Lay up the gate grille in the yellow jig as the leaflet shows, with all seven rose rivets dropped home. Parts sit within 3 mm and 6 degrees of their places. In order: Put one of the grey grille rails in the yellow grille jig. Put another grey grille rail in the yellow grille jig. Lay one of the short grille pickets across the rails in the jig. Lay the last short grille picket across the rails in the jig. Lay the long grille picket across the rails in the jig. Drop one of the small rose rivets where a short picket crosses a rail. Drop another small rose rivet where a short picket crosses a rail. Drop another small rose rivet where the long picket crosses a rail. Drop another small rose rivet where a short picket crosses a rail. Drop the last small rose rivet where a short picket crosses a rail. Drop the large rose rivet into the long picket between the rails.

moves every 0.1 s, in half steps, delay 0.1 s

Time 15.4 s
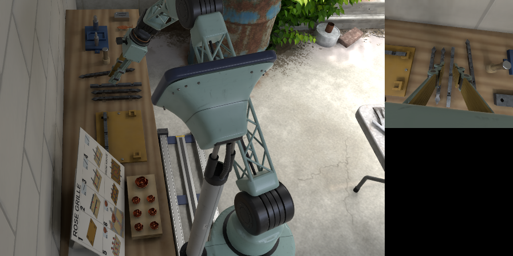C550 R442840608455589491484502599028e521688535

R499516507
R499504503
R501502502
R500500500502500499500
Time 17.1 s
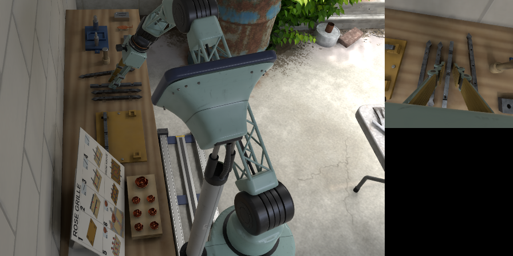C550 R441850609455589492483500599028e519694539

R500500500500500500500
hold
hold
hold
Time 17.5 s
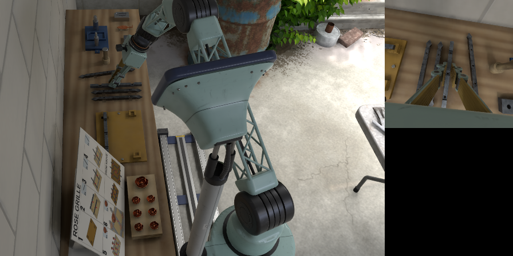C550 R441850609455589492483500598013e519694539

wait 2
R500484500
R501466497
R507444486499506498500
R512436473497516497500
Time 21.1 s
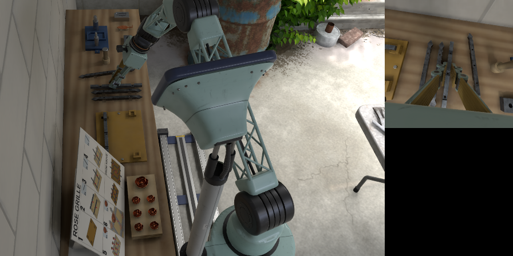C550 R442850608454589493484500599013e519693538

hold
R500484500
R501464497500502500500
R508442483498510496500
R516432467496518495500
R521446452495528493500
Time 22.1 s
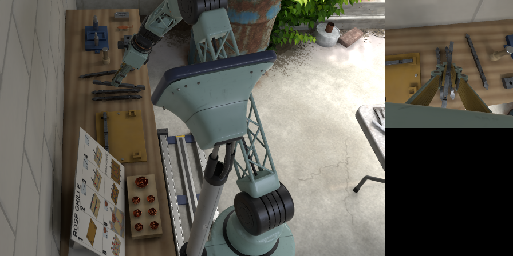C550 R447837597457590501511504599013e522674525

R521498452495538493500
R521498452495538493500
R520498450495538493500
R522498449495538493500
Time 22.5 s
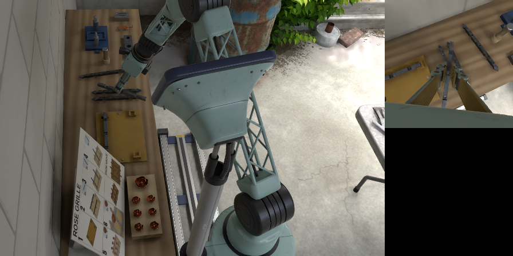C550 R451837587460591510539506592013e522666516

R521500447498540494500
R520500446500540496500
R522500445500538496500
R524500444500538496500
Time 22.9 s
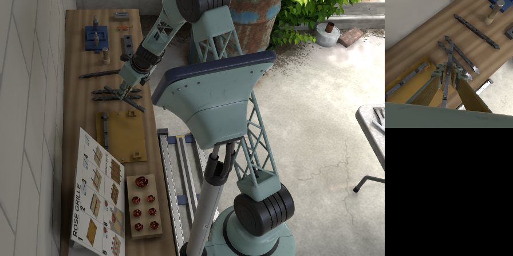C550 R455836577467592520564506577013e520659507

R523502442501538497500
R525504441503540497500
R530508437504540498500
R530510437506538498500
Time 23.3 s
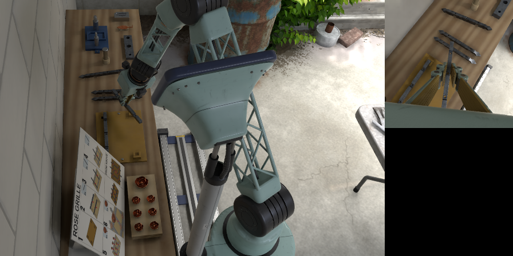C550 R460835566475592530583504556013e516654496

R535514430506538498500
R531508430508538499500
R535512424511538500500
R538520421507526495500
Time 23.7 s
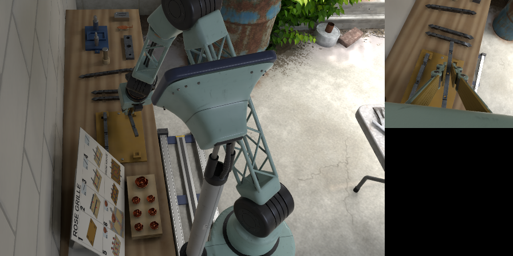C550 R465836553484590541595503531013e511651486

R533528429502516495500
R520532456
R509528481
R503520497
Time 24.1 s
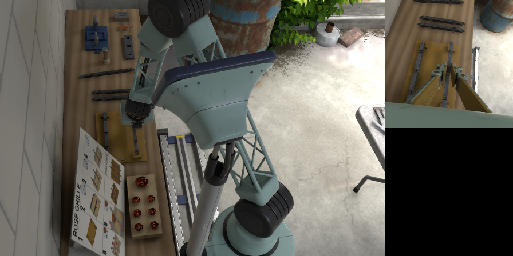C550 R471840540491588547598501517013e503652480

R500508500
hold
hold
R500500500
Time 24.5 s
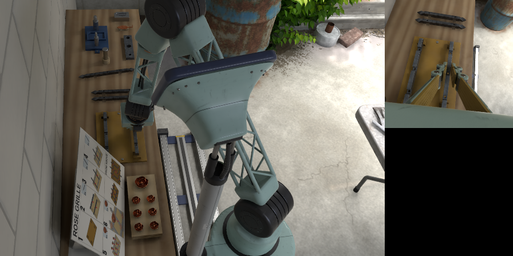C550 R472843539492589545598500517013e501654482

hold
hold
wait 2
R501500502
R501504502
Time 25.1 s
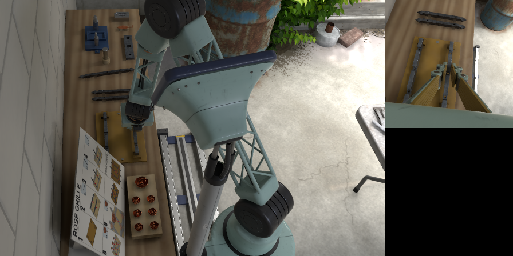C550 R472843539492589545598500518013e501654482

R500508500
R500508500
R500508500
R500506500
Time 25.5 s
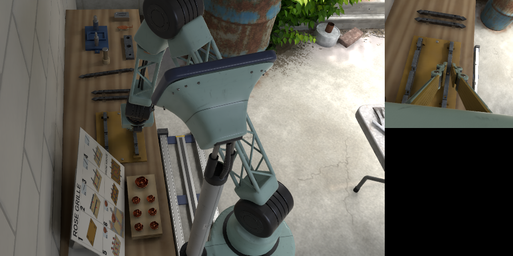C550 R472845540492589546598500517013e500655483

R500504500
hold
hold
R500500500500500500514
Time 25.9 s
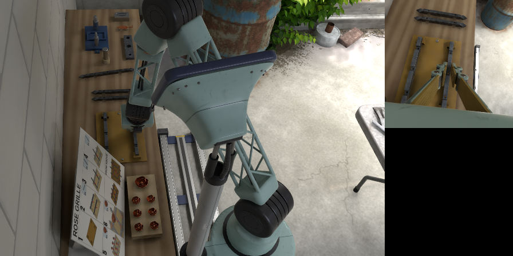C550 R472846540492589545598500518013e500656484

hold
hold
hold
hold
hold
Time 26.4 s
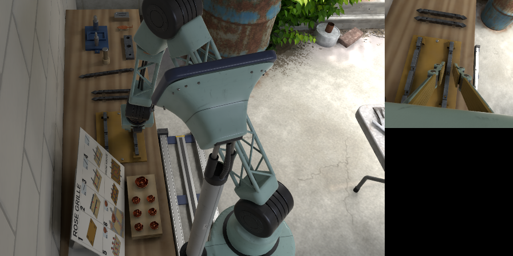C550 R472846540492589545598500518028e500656484

R500498500
R500484500
R499470503
R495464513500498500500
R487468530497492499500
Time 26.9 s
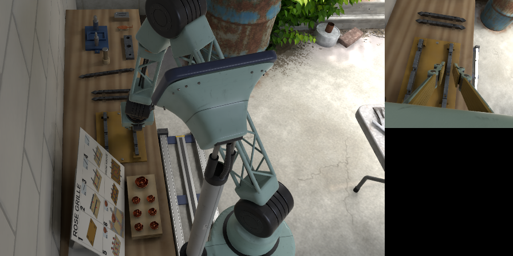C550 R472842540492589545598500518028e502654482

R481478543493482499500
R482488549488472497500
R481496547488466497500
R481496543489464500500
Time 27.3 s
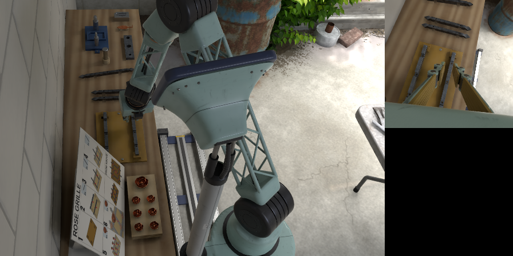C550 R468838549488591539595499532028e508651485

R482496538490464502500
R483496538490462502500
R482494538491462504500
R482494538492464506500
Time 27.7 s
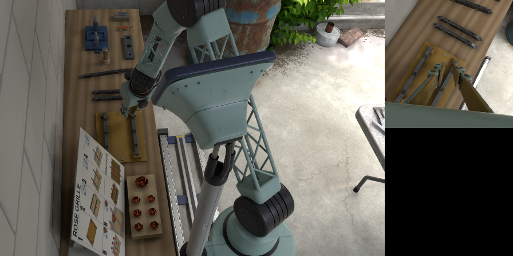C550 R465839556479594528583502555028e514652493

R482492538494464507500
R480492539496462511500
R482494538498462512500
R483496538498462512500
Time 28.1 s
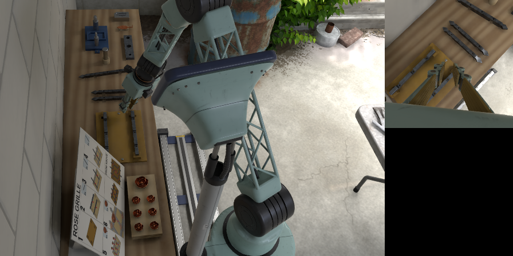C550 R461838563469594517566508575028e520655501

R485496535499464513500
R485496537502464514500
R485500535503464516500
R486500532503464516500
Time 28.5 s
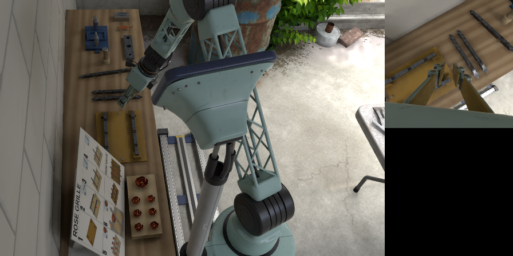C550 R458838570459591508543512590028e524660510

R487498532505466517500
R487500530506466519500
R487502532506468519500
R487502532507468521500
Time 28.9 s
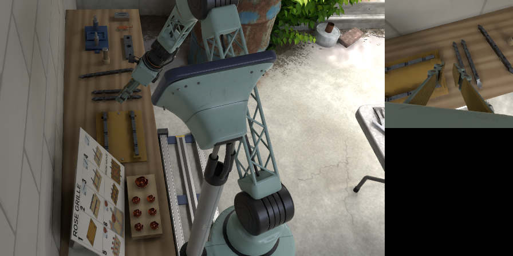C550 R455838577449586499518512598028e528665519

R486502532509468522500
R486504532511470521500
R484510539511472521500
R482514545513476520500
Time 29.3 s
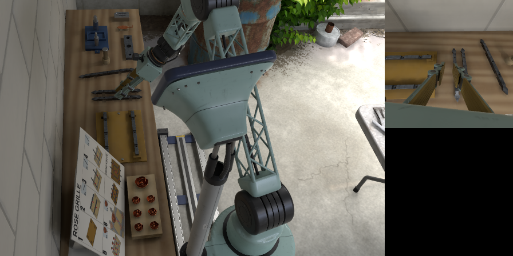C550 R452838583439579491494506600028e531673528

R484524539509484516500
R490528522
R495524509502500504500
R497512503
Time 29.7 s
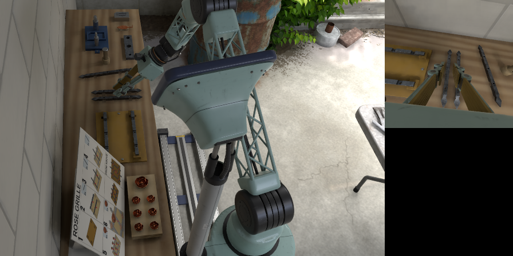C550 R450843590434574488483501598028e532683537

hold
hold
hold
R498516496
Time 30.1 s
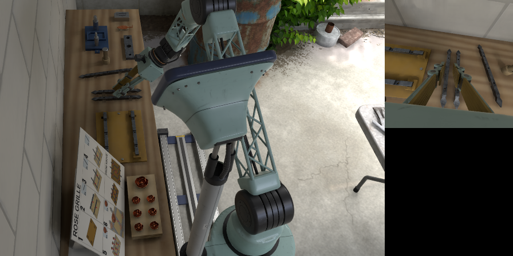C550 R449844590433574488483500599028e531685538

R497530493500498500500
R497536493
R498526496
R500512500
